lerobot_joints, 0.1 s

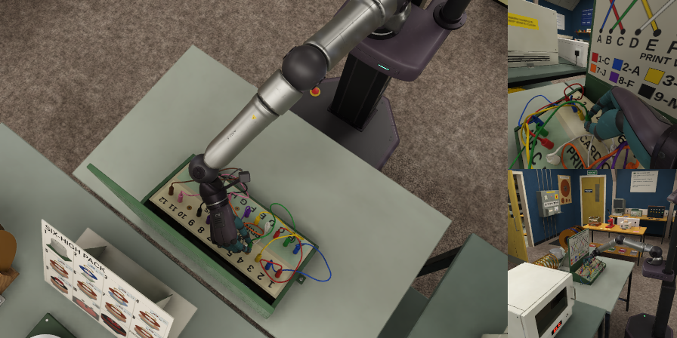R joints 5 79 -15 46 -90 -66 99, 756 69 952, -6 59 -80, 82 49 30, 2, tips 15 34 124, 16 57 126, 7 45 65, -10 43 58, -22 41 53. Torso joints 788. Base. Camera 910 214 2192, -25 -20 -95, -60 80 -1
{"j1.pos": 4.9, "j2.pos": 79.0, "j3.pos": -14.9, "j4.pos": 45.9, "j5.pos": -90.2, "j6.pos": -65.6, "j7.pos": 99.1, "grip.pos": 2, "thumb_x.pos": 14.7, "thumb_y.pos": 34.3, "thumb_z.pos": 124.5, "index_x.pos": 15.8, "index_y.pos": 57.3, "index_z.pos": 126.2, "middle_x.pos": 6.7, "middle_y.pos": 44.6, "middle_z.pos": 64.9, "ring_x.pos": -10.0, "ring_y.pos": 42.6, "ring_z.pos": 58.0, "little_x.pos": -21.9, "little_y.pos": 40.9, "little_z.pos": 53.0, "t1.pos": 788.1, "forward.pos": 0.0, "left.pos": 0.0, "turn_left.pos": 0.0}

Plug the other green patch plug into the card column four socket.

{"j1.pos": 5.1, "j2.pos": 80.2, "j3.pos": -14.9, "j4.pos": 44.5, "j5.pos": -90.2, "j6.pos": -65.5, "j7.pos": 99.3, "grip.pos": 0, "thumb_x.pos": 15.2, "thumb_y.pos": 41.4, "thumb_z.pos": 122.3, "index_x.pos": 16.8, "index_y.pos": 49.4, "index_z.pos": 123.0, "middle_x.pos": 6.7, "middle_y.pos": 44.5, "middle_z.pos": 65.0, "ring_x.pos": -10.0, "ring_y.pos": 42.6, "ring_z.pos": 57.9, "little_x.pos": -21.6, "little_y.pos": 40.9, "little_z.pos": 53.2, "t1.pos": 788.1, "forward.pos": 0.0, "left.pos": 0.1, "turn_left.pos": 0.0}
